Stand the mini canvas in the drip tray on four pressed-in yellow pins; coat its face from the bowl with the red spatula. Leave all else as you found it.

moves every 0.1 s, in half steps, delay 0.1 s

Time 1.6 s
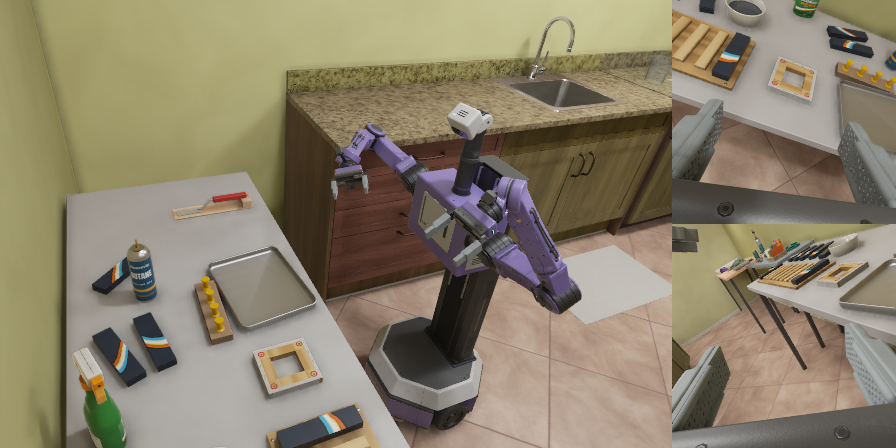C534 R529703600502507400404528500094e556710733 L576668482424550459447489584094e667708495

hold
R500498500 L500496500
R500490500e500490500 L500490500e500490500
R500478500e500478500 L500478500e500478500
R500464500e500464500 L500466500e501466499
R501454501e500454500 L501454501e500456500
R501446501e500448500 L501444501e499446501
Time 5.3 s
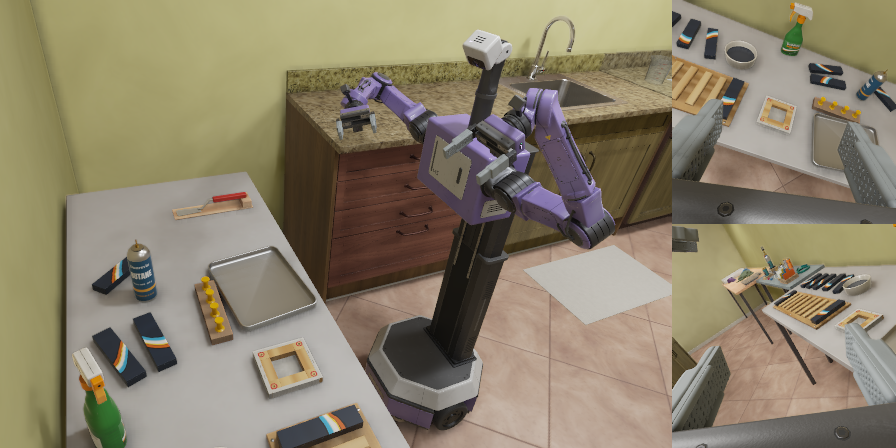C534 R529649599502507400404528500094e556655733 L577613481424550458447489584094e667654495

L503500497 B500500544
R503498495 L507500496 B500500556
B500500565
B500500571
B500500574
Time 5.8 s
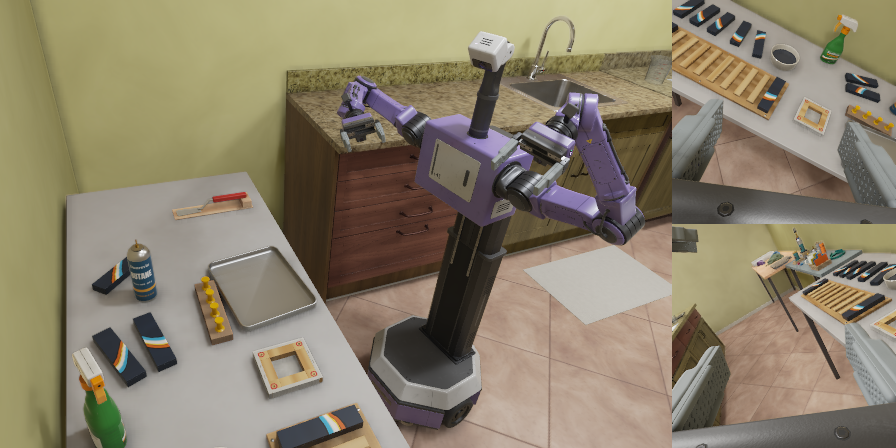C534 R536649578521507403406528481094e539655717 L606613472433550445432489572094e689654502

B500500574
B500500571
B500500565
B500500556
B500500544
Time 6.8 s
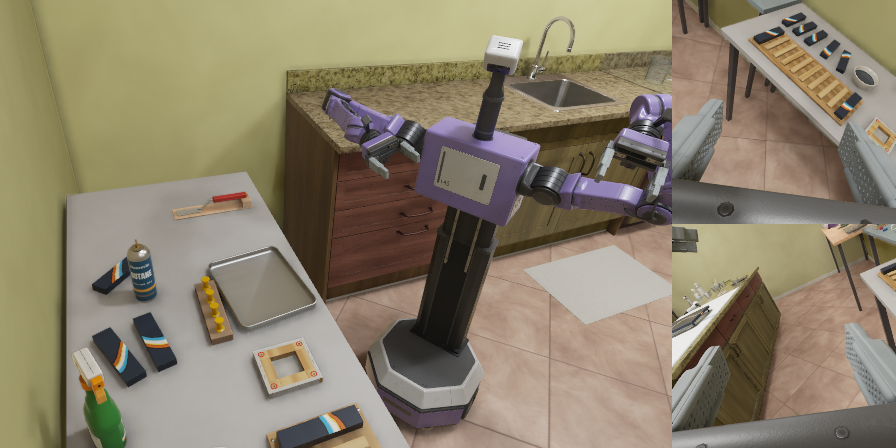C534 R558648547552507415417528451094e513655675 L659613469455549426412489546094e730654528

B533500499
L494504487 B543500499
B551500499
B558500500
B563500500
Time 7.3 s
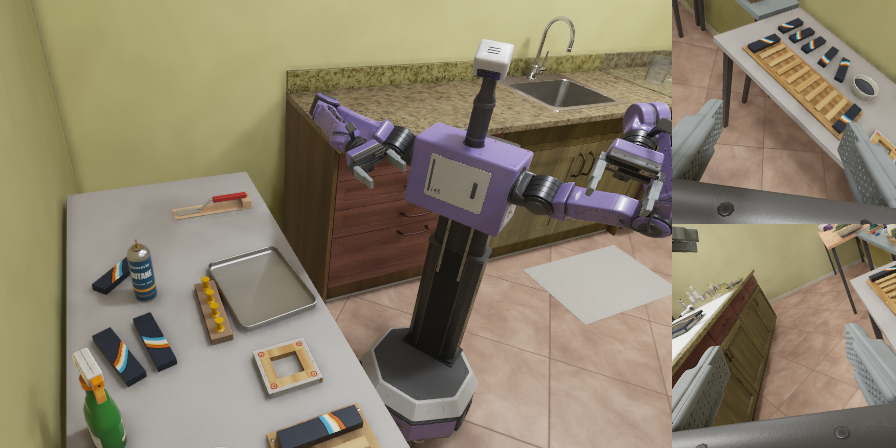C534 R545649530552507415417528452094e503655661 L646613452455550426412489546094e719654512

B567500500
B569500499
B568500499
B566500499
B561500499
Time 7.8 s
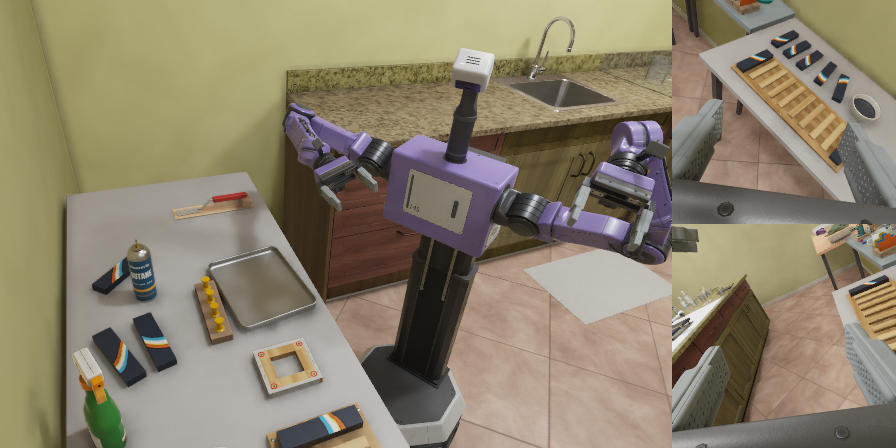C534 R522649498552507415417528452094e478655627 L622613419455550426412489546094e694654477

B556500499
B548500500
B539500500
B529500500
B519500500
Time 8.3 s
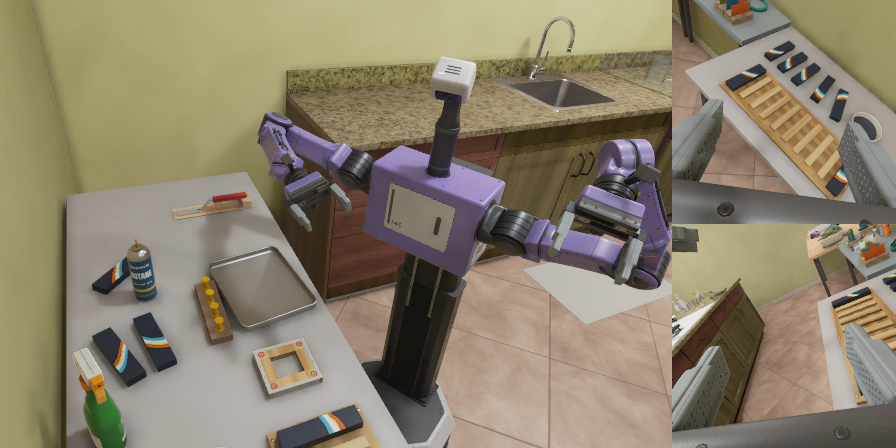C534 R507649478552507415417528452094e464655608 L608614399455550426412489546094e680654458

B508500499
B501500489
B499500471
L500498506 B499500454
R493502501 B500500447
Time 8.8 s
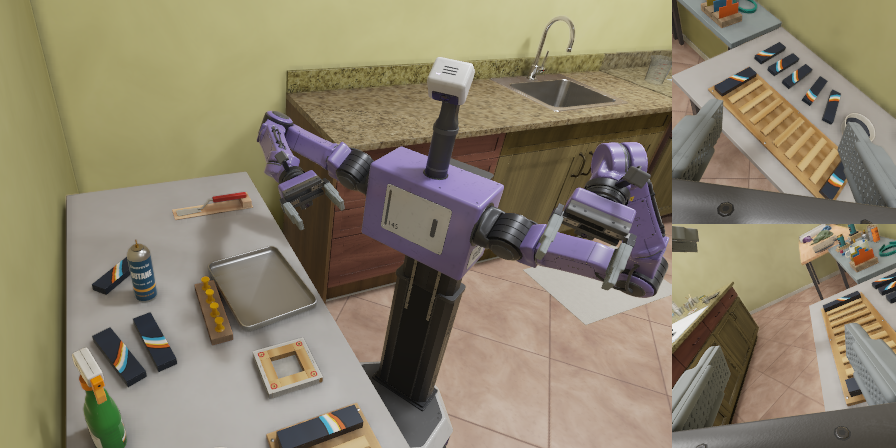C534 R504648482547507412414528456094e465655610 L600613398451549429415489551094e675654453

L489502497 B500500452
B500500466
hold
R509498498 L513498502
R507498496 L510500499
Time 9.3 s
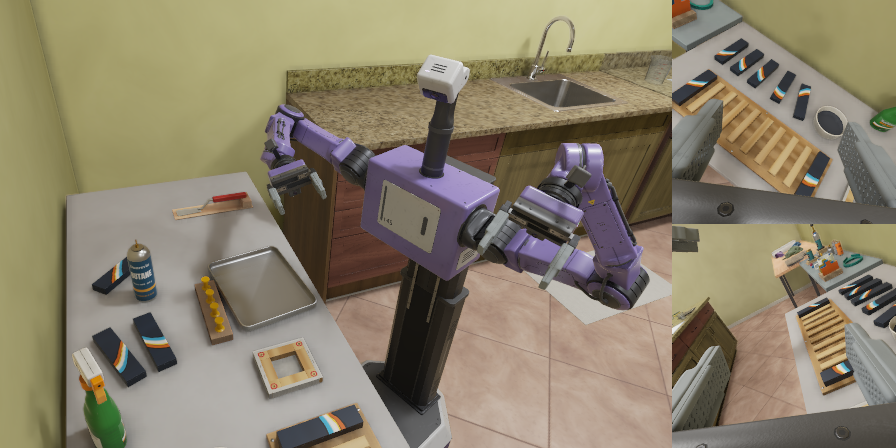C534 R494649493536507407410528467094e474655628 L578613398443550435422489561094e659653442

hold
hold
hold
hold
hold
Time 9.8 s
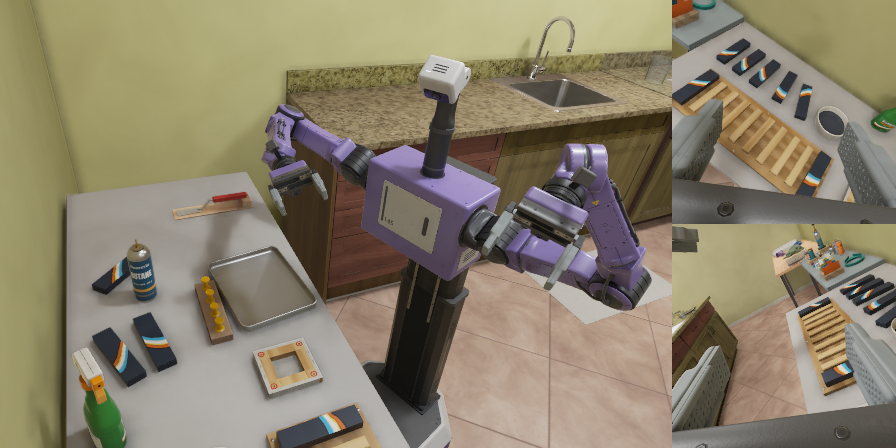C534 R494649493536507407410528467094e474655627 L579613398443550435421489561094e660654442

hold
L501500499
hold
hold
R497504500497498511500
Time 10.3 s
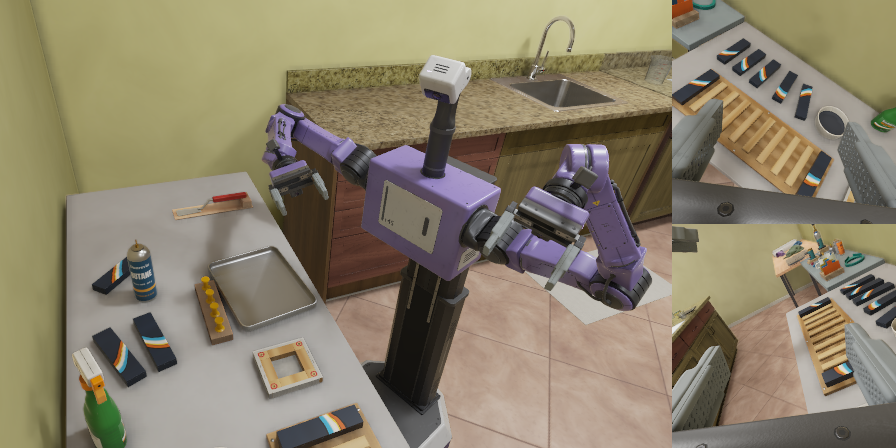C534 R494649493536507407410528467094e474655627 L580613398443550435421489561094e660654442

R494508500494496524500
R487516498493494541500
R483520496488492553500
R480524496488490564500
R478526496485490570500
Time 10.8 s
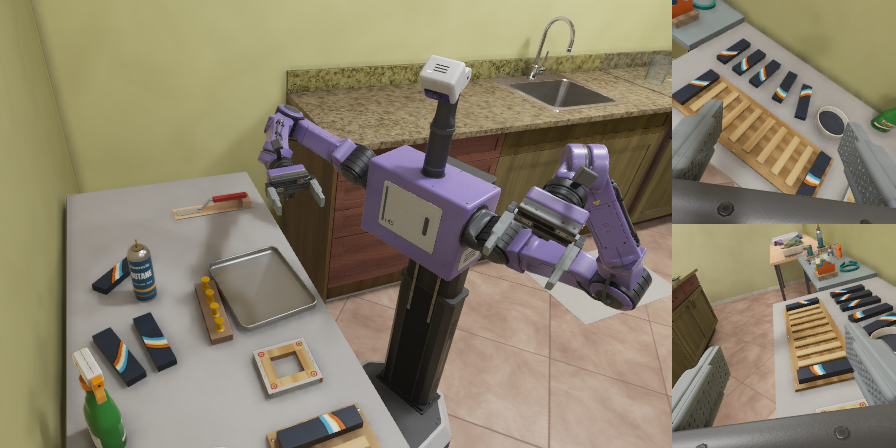C534 R492652492538513408408495461094e473655626 L580613398443550435421489561094e660654442

R476528497484488573500
R478528496484488576500
R478528496486486574500
R478528496486484574500
R476528497487482573500
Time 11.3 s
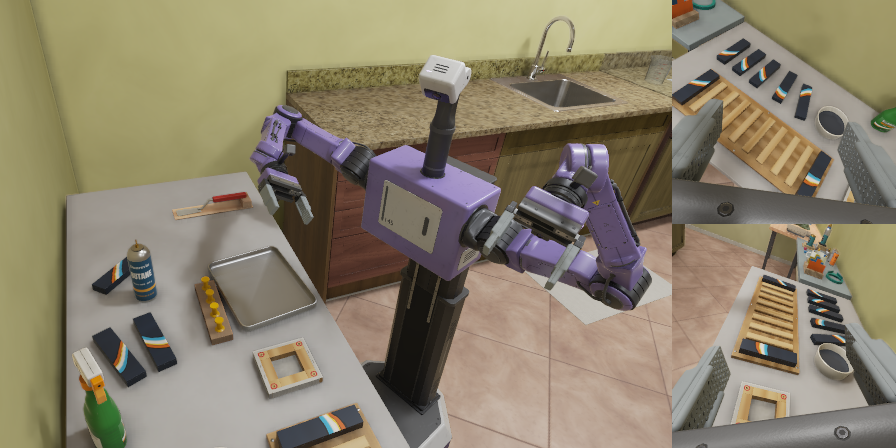C534 R487658491537523410428446457094e472655624 L580613398443550435421489561094e660654442

R475528496487480573500
R476528497487478573500
R476528497486478571500
R476530497486476571500
R475528496489474572500
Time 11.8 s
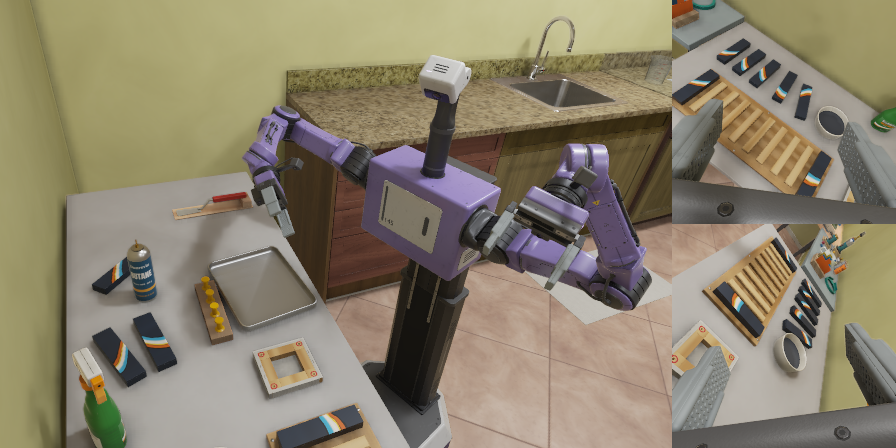C534 R481665490535535413484411458094e471654621 L580613398443550435421489561094e660654442

R478528496489474572500
R476528497489472569500e492504485
R479526497491472565500e492506488
R479524497492474560500
R478524496492472560500
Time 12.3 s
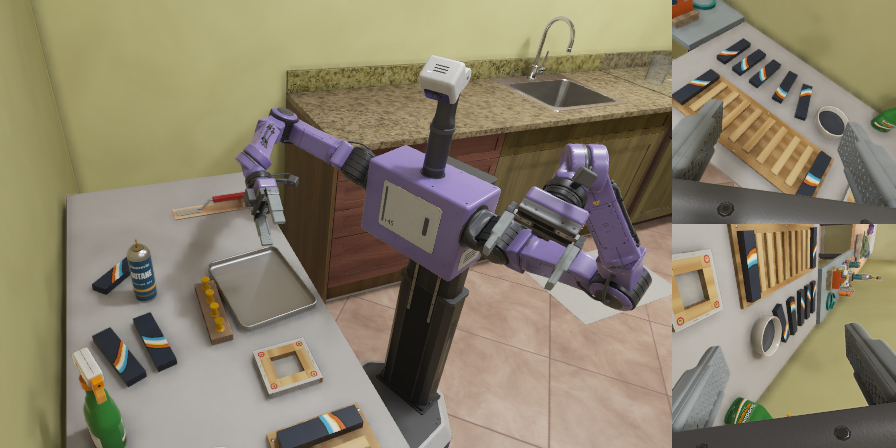C534 R476672490531546417541414468094e469655618 L580613398443550435421489561094e660654442

R476526497492468563500
R476528497492466566500
R476528497493464568500
R476528497495462566500
R475528499495460566500
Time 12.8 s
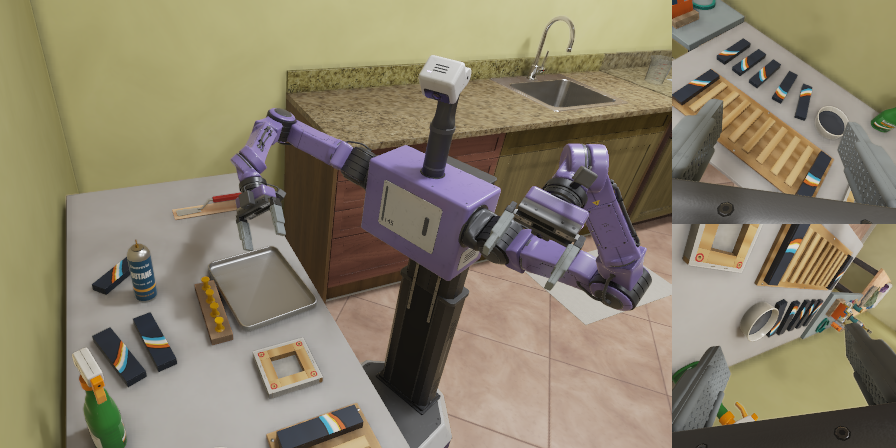C534 R470678489527557422584447490094e468654615 L580613398443550435421489561094e660654442

R476528497496460565500
R475528499496458565500
R476526497498456564500
R475528499499456562500
R475528499498454561500
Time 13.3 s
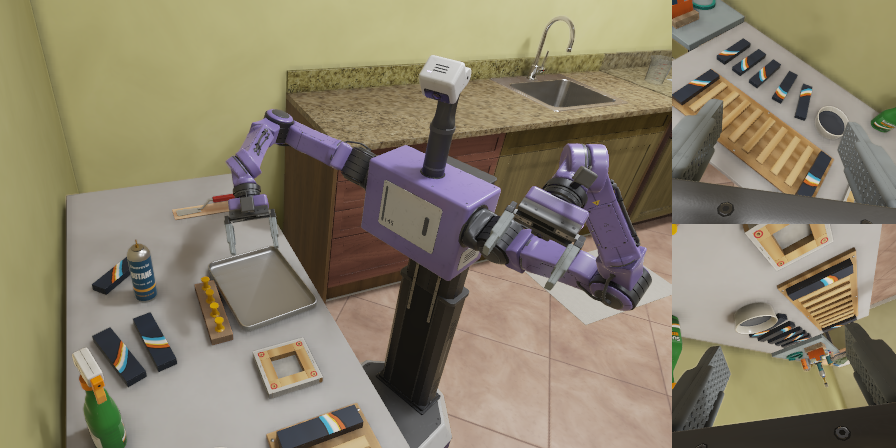C534 R464684488520567429597495523094e466654610 L580613398443550435421489561094e660654442

R473526497499454559500
R475528499501452561500e493508483
R475528499502450560500
R475528499504450558500
R476526497505448557500
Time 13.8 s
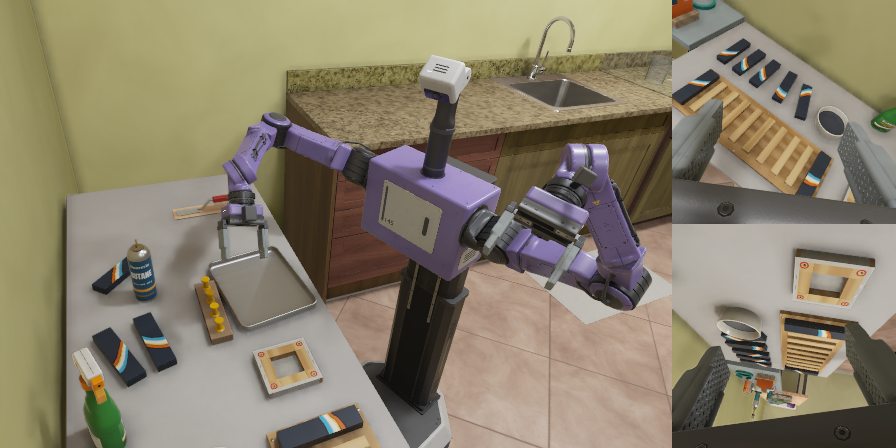C534 R458691488513576436573536558094e465655606 L580613398443550435421489561094e660654442

R473526497507448556500
R475526499505446554500
R475528499507446553500
R475526499508446551500
R475526499511444552500
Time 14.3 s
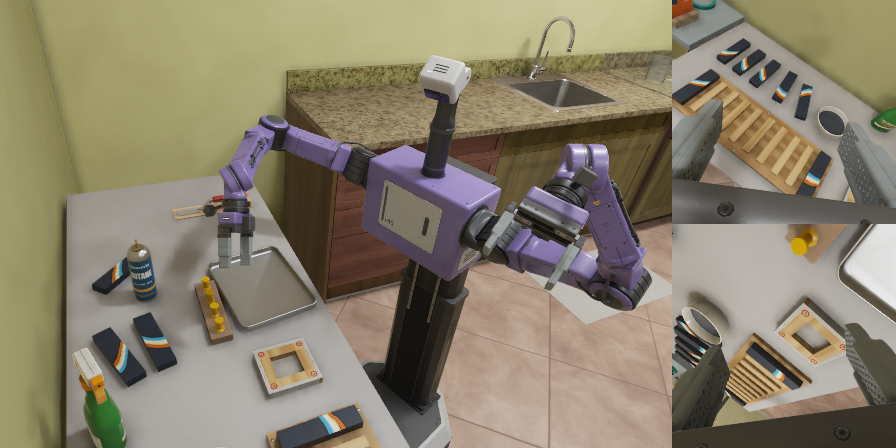C534 R453697487505583444522554581094e463655601 L580613398443550435421489561094e660654442

R473526497511444552500e494508478
R475526499513442550500e494510478
R475526499514442549500e495508480
R473524500516442548500e497504479
R475526499516440545500e497506479
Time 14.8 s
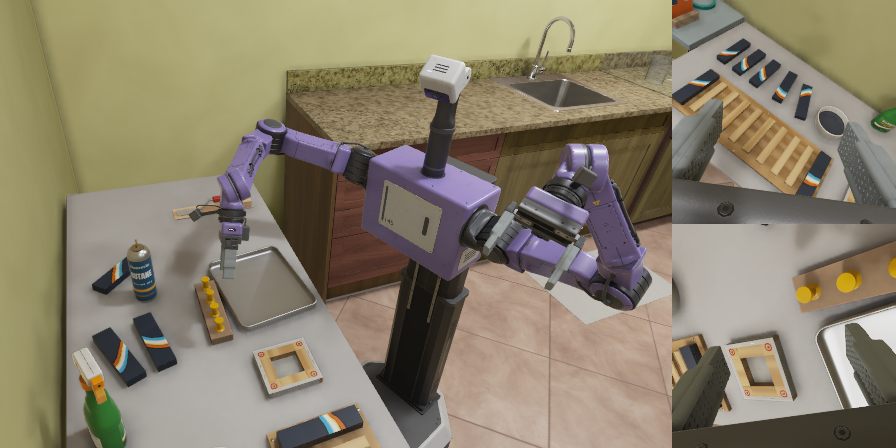C534 R447702487496588452469544584094e462656597 L580613398443550435421489561094e660654442

R473526497517440544500e497508479
R473526497517440544500
R475522499519444542500
R477520499518450538500
R483516499514460531500
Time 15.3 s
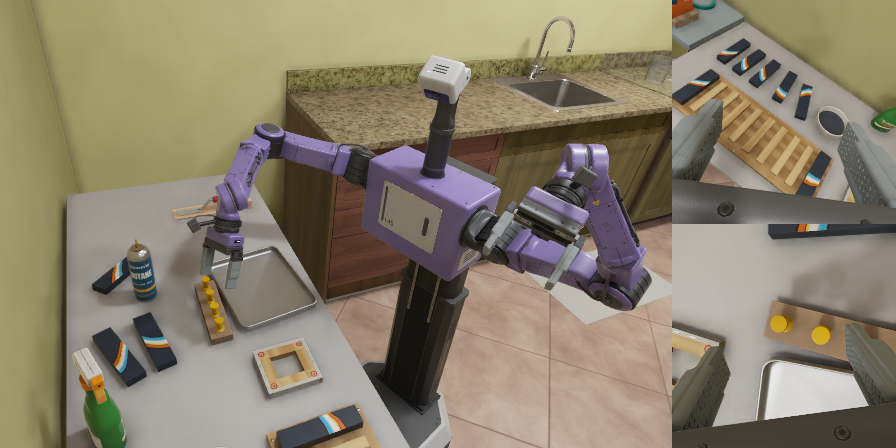C534 R441708486484591461420511559094e462657591 L580613398443550435421489561094e660654442

R486514499510470523500
hold
R497502500502492506500
hold
hold
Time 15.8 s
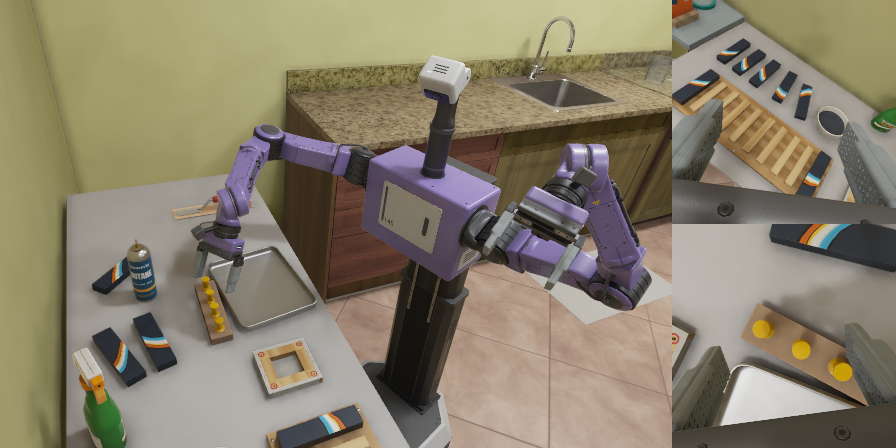C534 R439710486480591463412500547094e462658590 L580613398443550435421489561094e660654442

hold
R506524489499502499460
R514550480499502499460
R522580467500500500460e495532467
R524592460500500500477
R519590461
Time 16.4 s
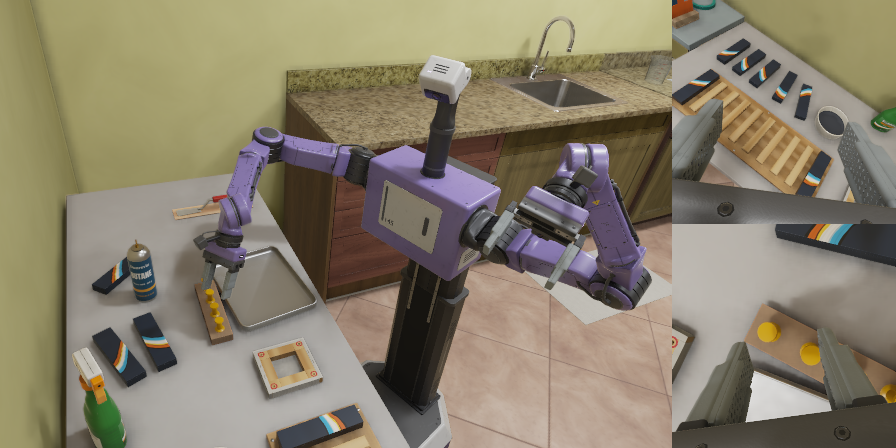C534 R441718483480591463412500548054e461660587 L580613398443550435421489561094e660654442

R509578468
R499562474
R494548481
R495528488
R496514496
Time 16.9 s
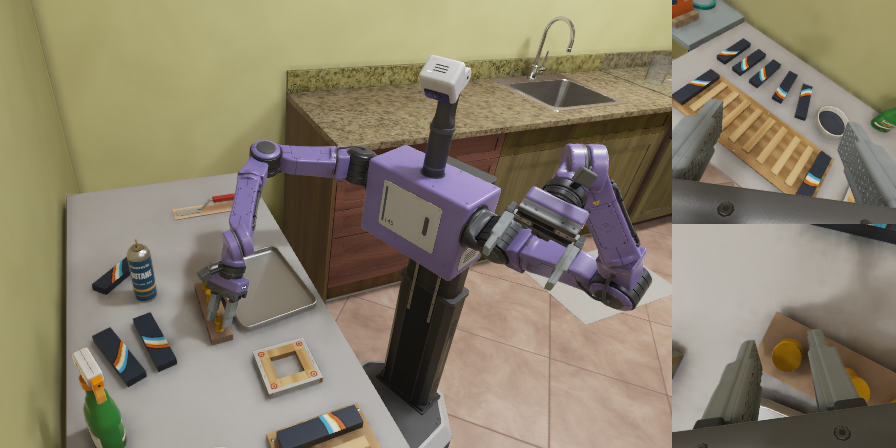C534 R442736475480591463412500548039e461667577 L580613398443550435421489561094e660654442

hold
hold
hold
R500498500500500500481
hold
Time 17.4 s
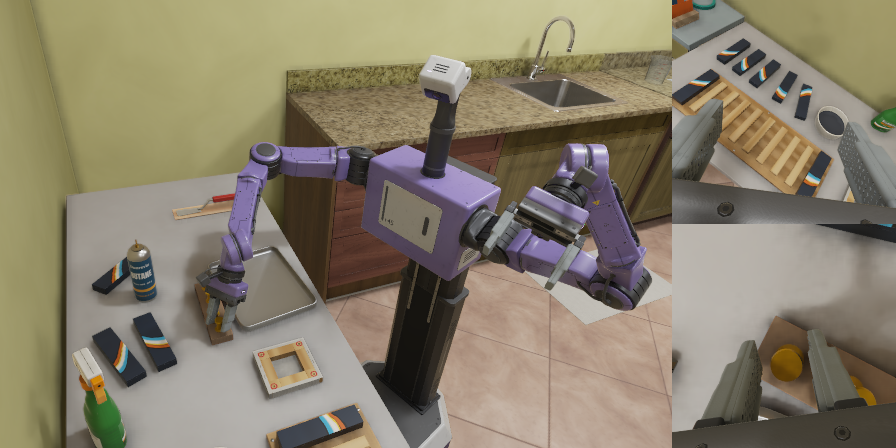C534 R442736475480591463412500548039e461667577 L580613398443550435421489561094e660654442

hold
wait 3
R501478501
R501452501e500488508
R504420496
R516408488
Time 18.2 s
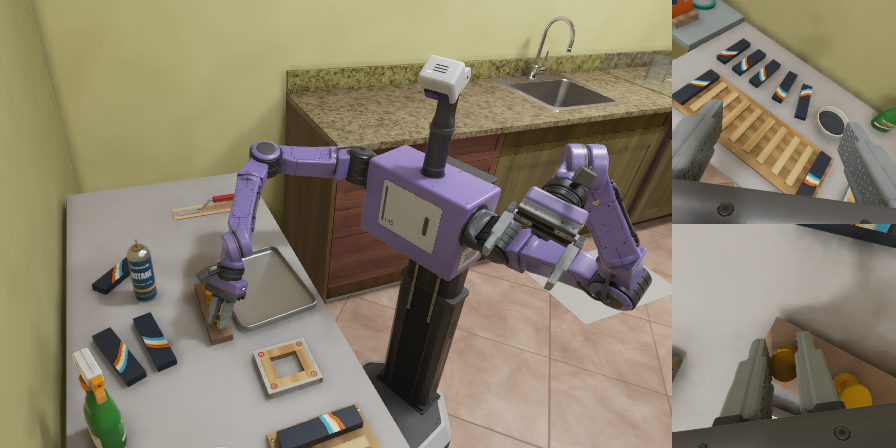C534 R442733475480591463412500548023e461666577 L580613398443550435421489561094e660654442

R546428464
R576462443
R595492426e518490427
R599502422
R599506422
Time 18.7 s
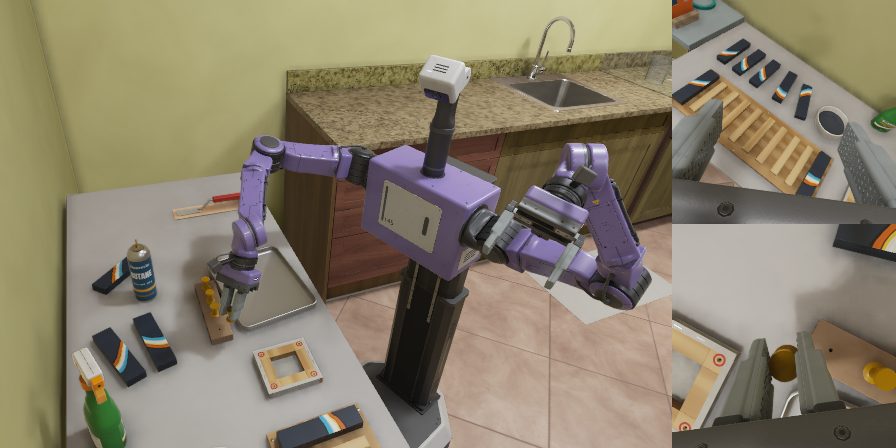C534 R454720466480591463412500548023e464659570 L580613398443550435421489561094e660654442

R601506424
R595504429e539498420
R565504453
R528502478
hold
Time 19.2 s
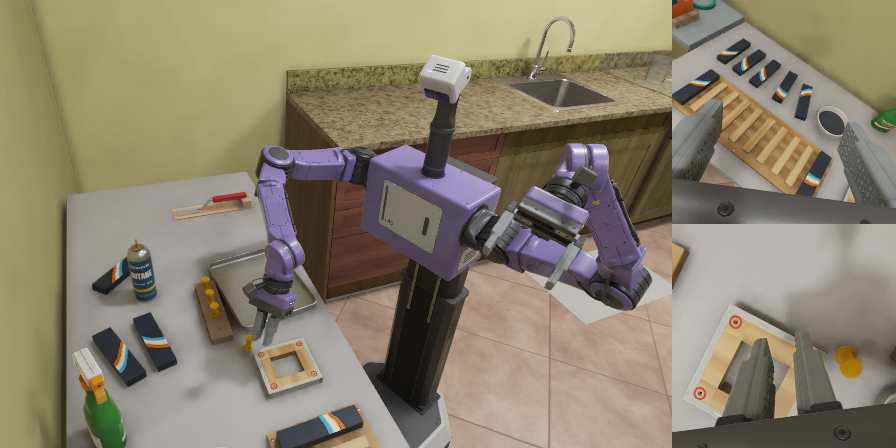C534 R476721449480591463412500548020e472658551 L580613398443550435421489561094e660654442

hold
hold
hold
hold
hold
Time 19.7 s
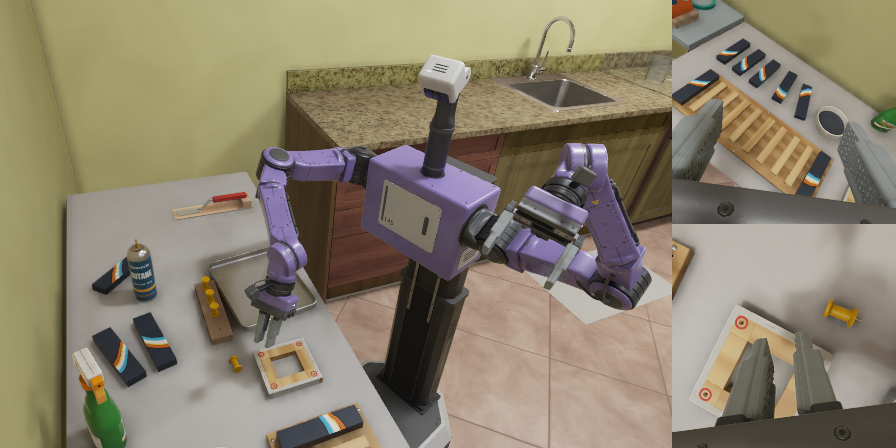C534 R475721449480591463412500548020e472658551 L580613398443550435421489561094e660654442

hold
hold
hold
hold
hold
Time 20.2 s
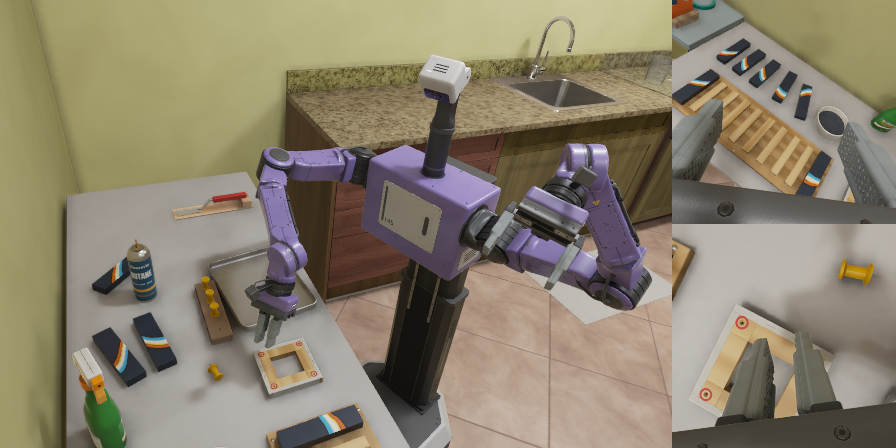C534 R475721449480591463412500548020e472658551 L580613398443550435421489561094e660654442

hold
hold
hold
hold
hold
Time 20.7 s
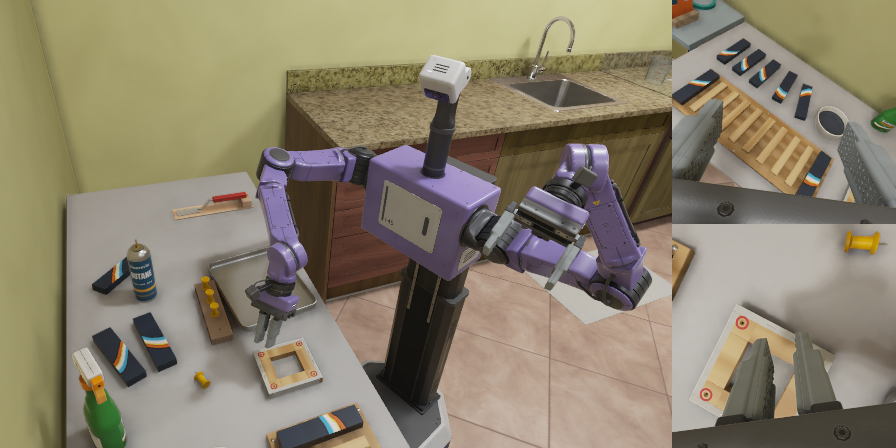C534 R475721449480591463412500548020e472658551 L580613398443550435421489561094e660654442

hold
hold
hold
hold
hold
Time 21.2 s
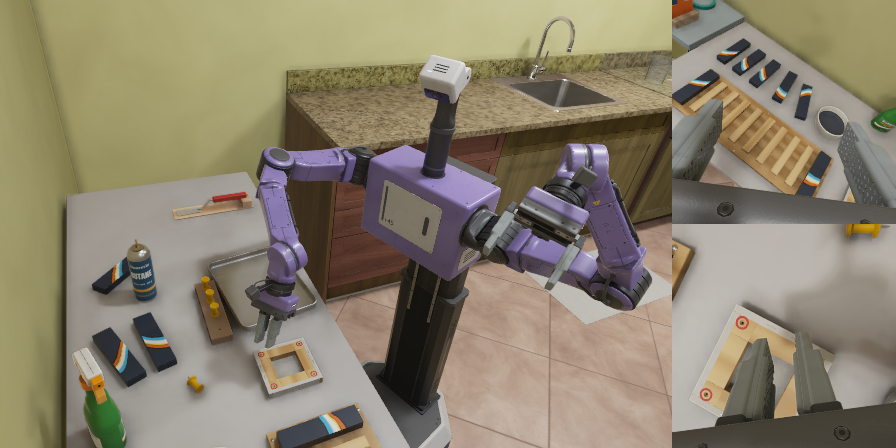C534 R475721449480591463412500548020e472658551 L580613398443550435421489561094e660654442

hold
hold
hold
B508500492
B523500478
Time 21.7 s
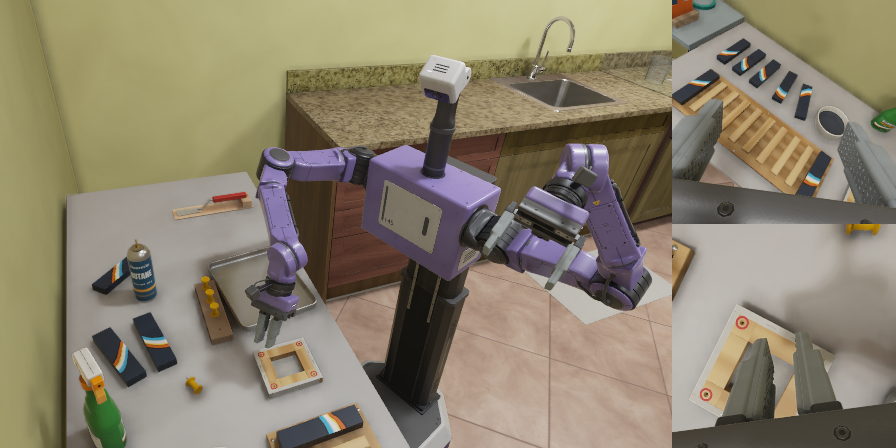C534 R475721449480591463412500548020e472658551 L580613398443550435421489561094e660654442

L492502497 B539499463
R485510495 L477506489 B549498453
B552498450
B549498454
B538499465
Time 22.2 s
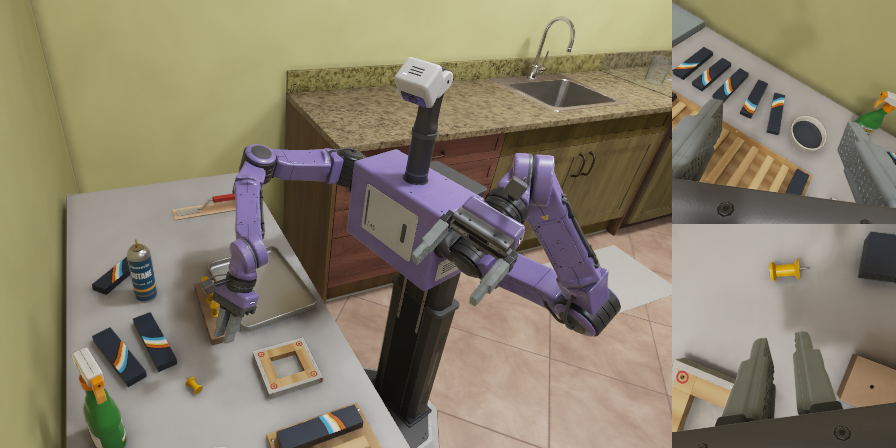C534 R447721452475591466419500559020e457658554 L543614387435550443430489571094e629653421

B521499480
R514490504 L522494510
L524494506
R511494501
hold
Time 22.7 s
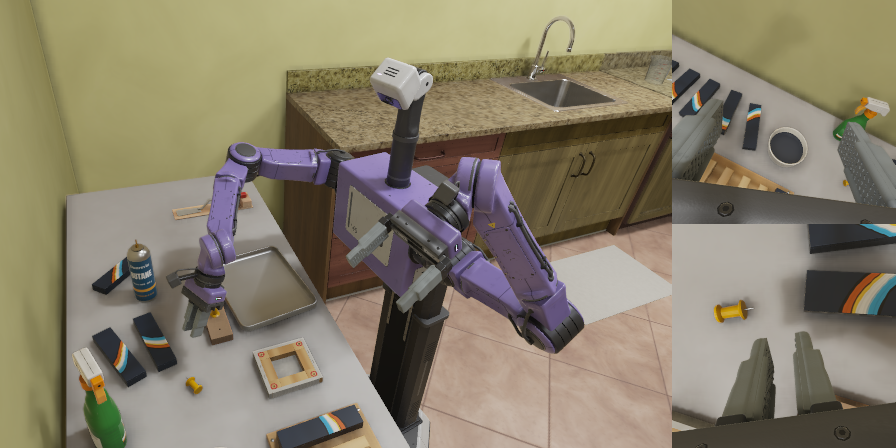C534 R433721455473591467424501565020e449658556 L525613384431550448435489575094e612653411

hold
hold
hold
R504496502
hold
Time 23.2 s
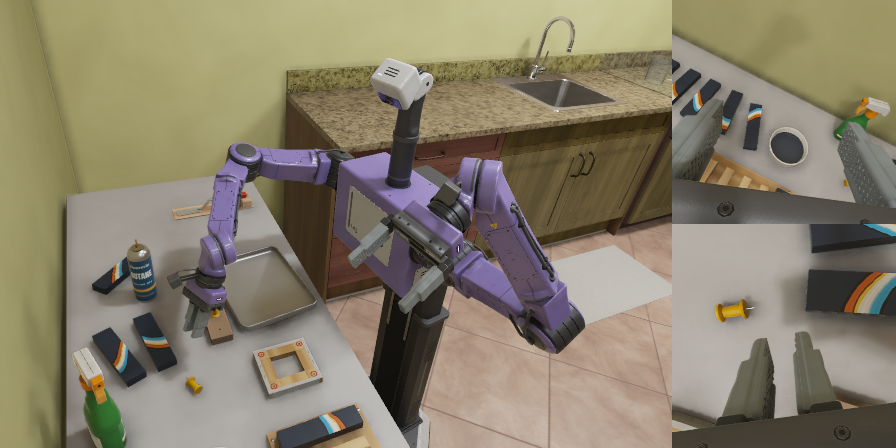C534 R433721455473591468424500565020e449658556 L524613384431550448435489575094e613654411

hold
hold
hold
R505504530499496501519 L482524510499508499460
R512510562497492503500 L463550522499518499460
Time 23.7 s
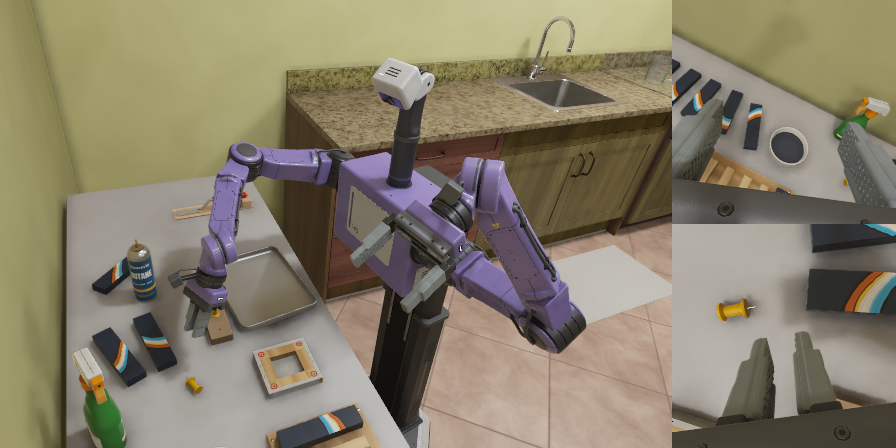C534 R433721455473591468424500565020e449658556 L525613384431550448435489575094e613654412

R514516594496488504500 L442578531497528497460
R515520613494484502500e480506622 L428590540497534497486
R516522623493482504500e486520638 L422600542498536494500
R517522621493482504500 L422602542498536494500
R518520607496484504500 L424602541498538494500
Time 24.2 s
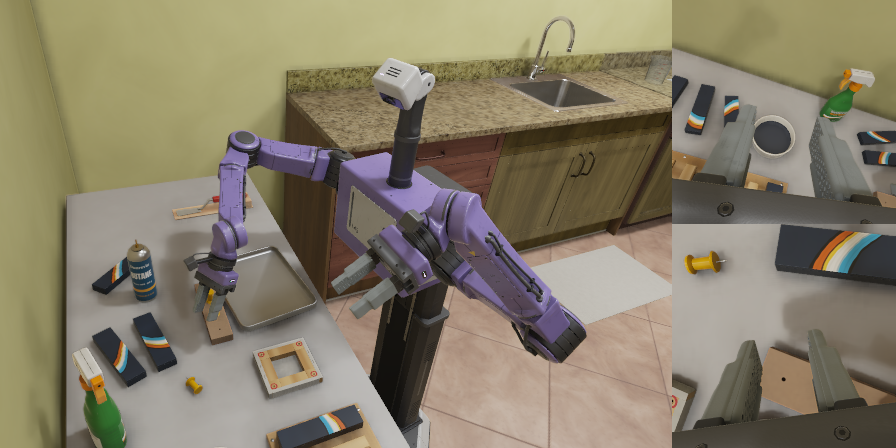C534 R436725478474588460417501556039e445660585 L510632391422551464454492588045e615661411

R515516589497488503500 L425602540497538497500
R511510554 L427604538497538497500
L427604538497536497500
L425604540498538494500
L425604540498538494500
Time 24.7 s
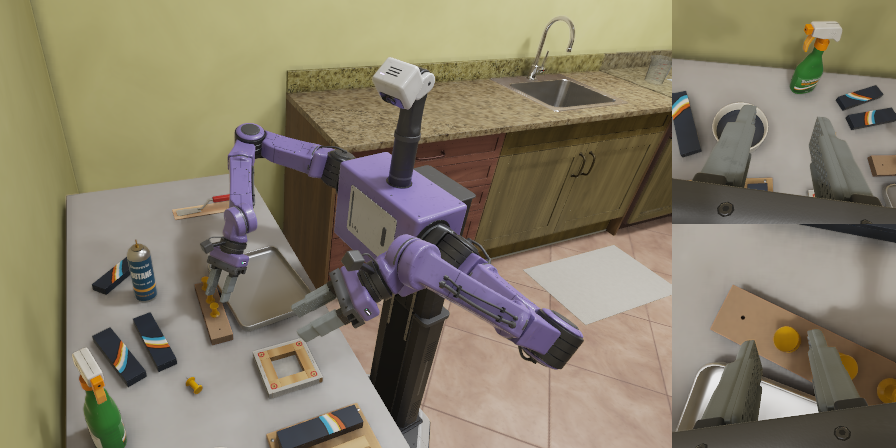C534 R439727492475587456413500550039e447662598 L495653400417553484478495597045e614664410

L425602540496538496500
R499500501 L427602541496536496500
L427602541496536496500
L427602541496536496500
L427604541497538497500
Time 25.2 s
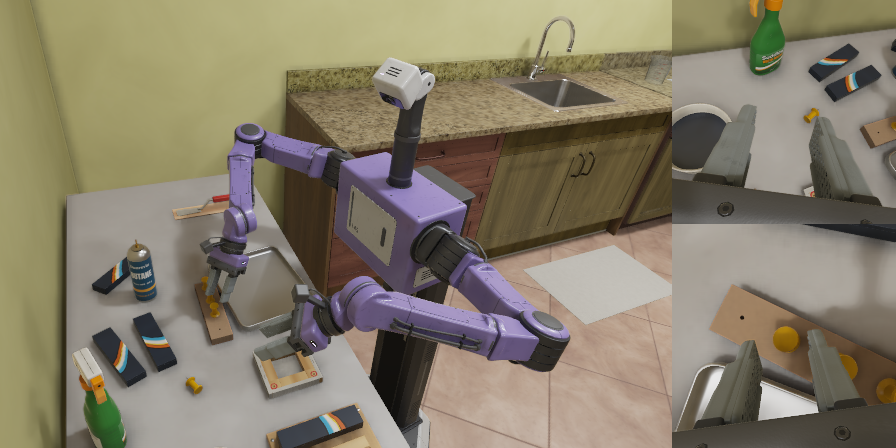C534 R439728492475587457413500550039e447662598 L478677409418557507507498600045e605662407

L428604540497538497500
L430604538496536496500
L430602538496536496500
L428602540496536496500
L428602540496536496500
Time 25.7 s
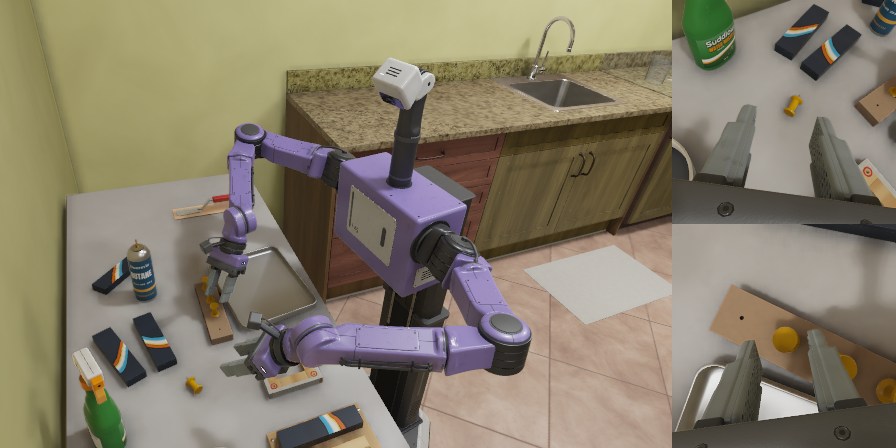C534 R439728492475587457413500550039e447662598 L462700418425560528535500594045e587662404

L428604540496536496500
L430600538497536497500
L437590535497534497500
L450574528497528497500
L469546519
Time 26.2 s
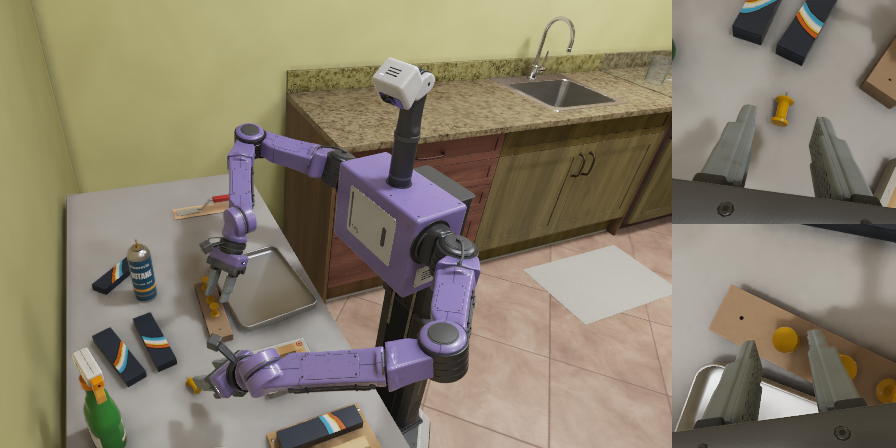C534 R438728492475587457413500550039e447662598 L445725427440564548562500578045e558674408

hold
L499502501499502501500
hold
hold
hold
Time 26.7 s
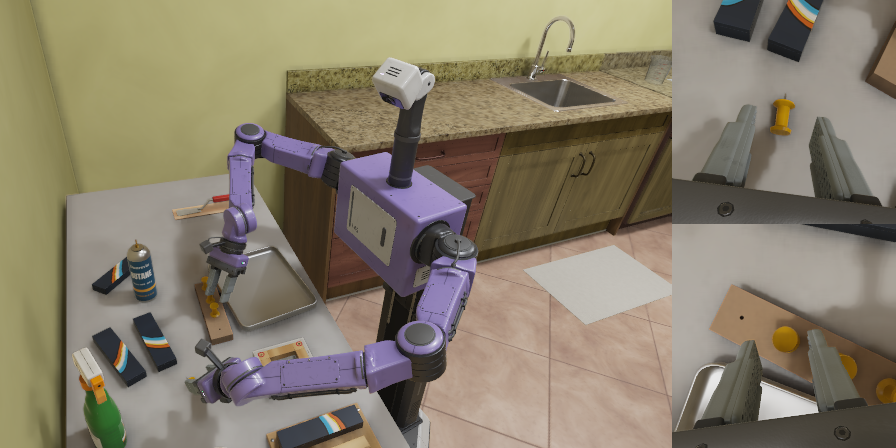C534 R439728492475587457413500550039e447662598 L442729429442564551566500575045e555675409

hold
hold
L491520508
L482542519
L476560524
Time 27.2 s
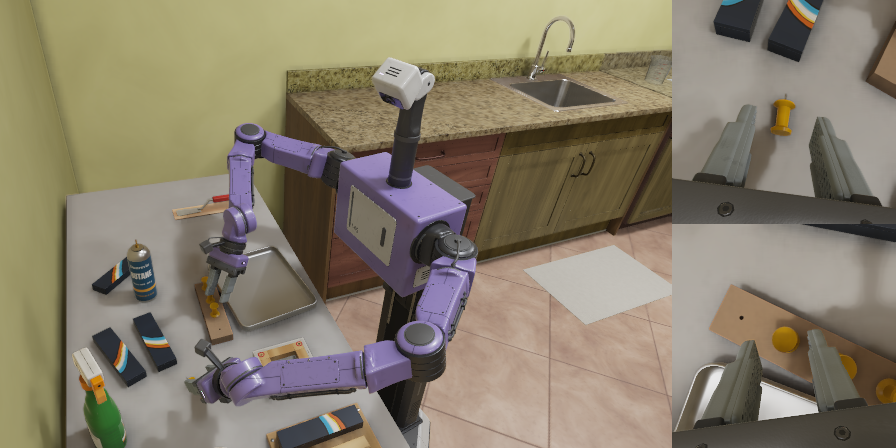C534 R439728492475587457413500550039e447662598 L442730429442564550566500575045e555676409

L479560521
L486554515
L495544507
L499526501
L500512500
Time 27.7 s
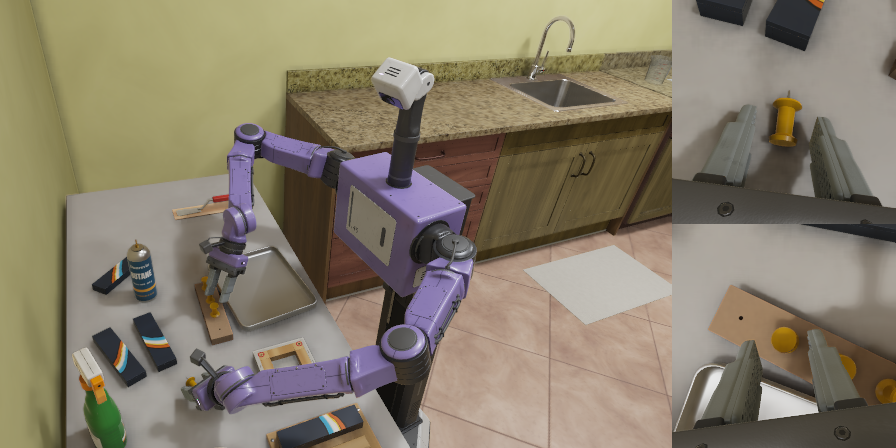C534 R438728492475587457413500550039e447662598 L438742433443564551566500575045e549682413

hold
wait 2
L501500499500500500460
L501500499500500500460
L500500500500500500460
L500500500
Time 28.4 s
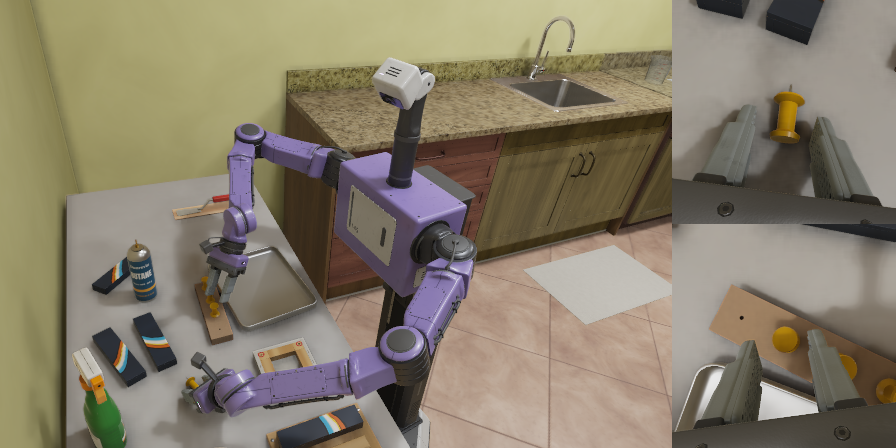C534 R438728492475587457413500550039e447662598 L438744433443564551566500575045e549683413

hold
L500500500500498500477
hold
L500500500500500500500
hold
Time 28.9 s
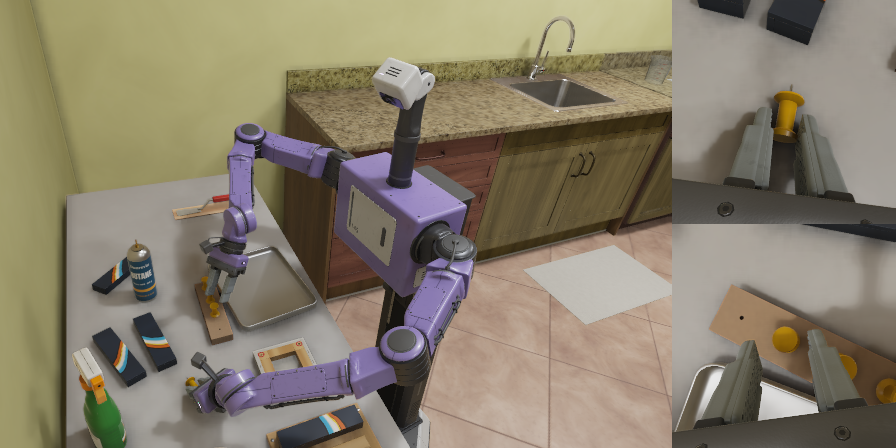C534 R438728492475587457413500550039e447662598 L438744433442564550566500576022e549683413

hold
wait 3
L500478500
L501452501
L503418500500498497500
L510402502503494492500
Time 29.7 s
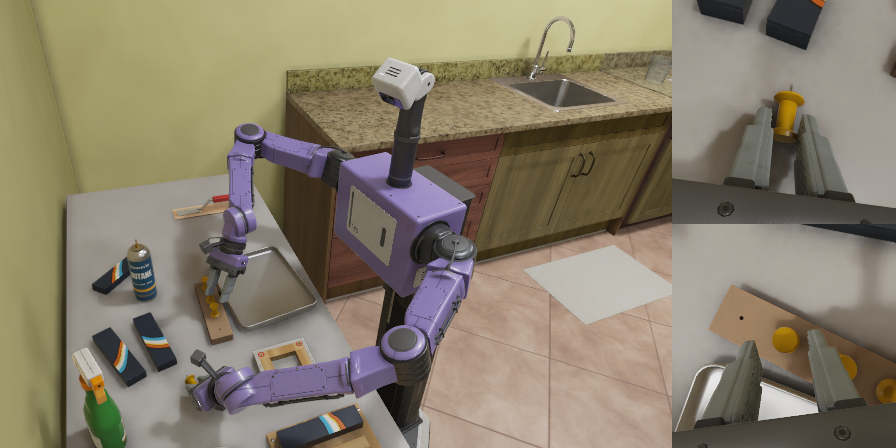C534 R438728492475587457413500550039e447662598 L438740433442564550566500575022e550681412

L521412503507486483500
L534438505510478475500
L539460505512474471500
L541470504512472468500
L541474507512472468500
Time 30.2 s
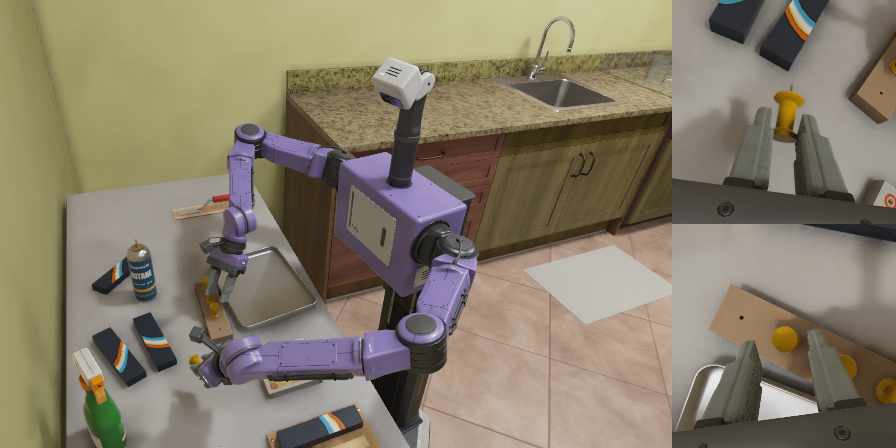C534 R438728492475587457413500550039e447662598 L443724434445569547555488583022e555669409

L542476505512472468500
L541478507512474468500
L542480505512474468500
L541482507512474468500
L542486505512472468500
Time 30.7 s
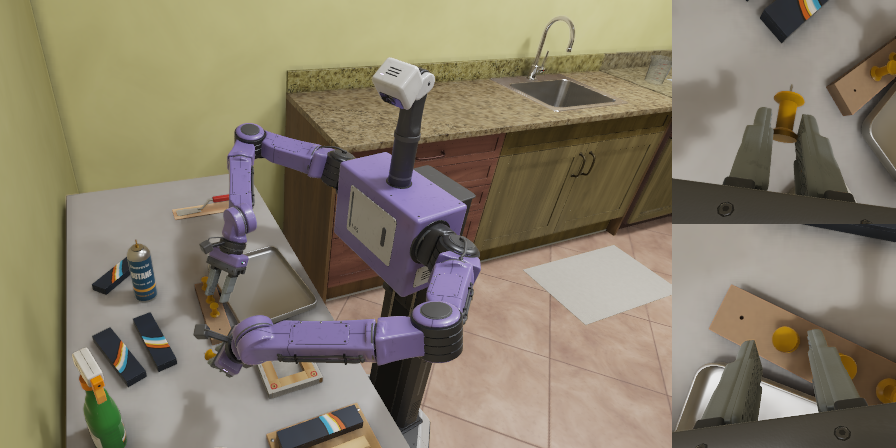C534 R438728492475587457413500550039e447662598 L453718435455579542528467590022e561658408

L542488508512472468500
L542490508512472468500
L544494507512472468500
L544496507512474468500
L544496507510474469500
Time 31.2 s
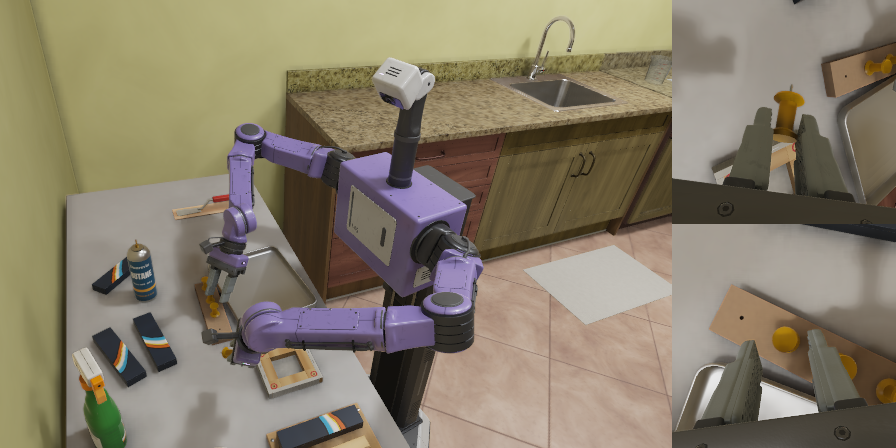C534 R438728492475587457413500550039e447662598 L462715437465584541500456590022e564654408

L542496508510474469500
L542496508512472468500
L542496508512472468500
L542496508512472468500
L542494508512474468500
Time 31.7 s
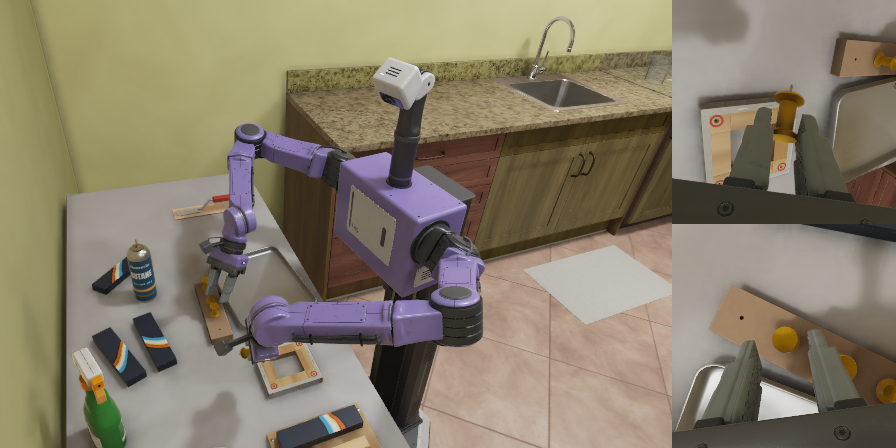C534 R438728492475587457413500550039e447662598 L473715438478588543467452581022e567649408

L543496510512474468500
L543498510512472468500
L542500508512472468500
L542500508512472468500
L542502511512474468500
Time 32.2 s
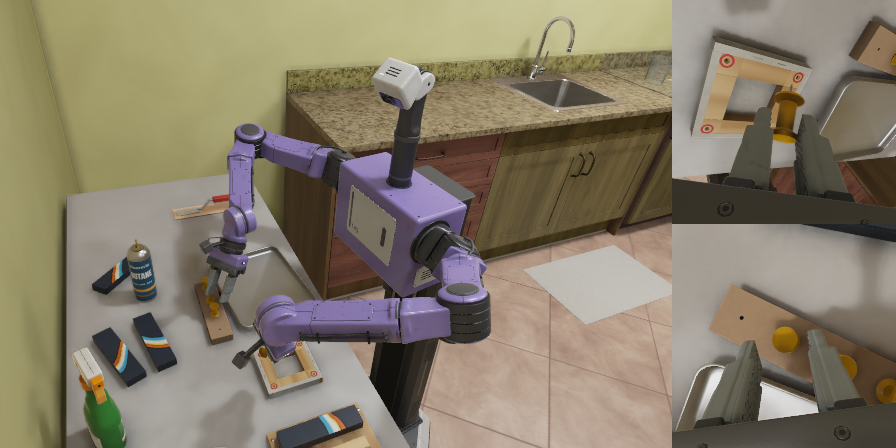C534 R438728492475587457413500550039e447662598 L482714440489588547441456568022e570648408

L542502511510474469500
L542506508510472469500
L542506508513472470500
L542508508513472470500
L542508511512474468500
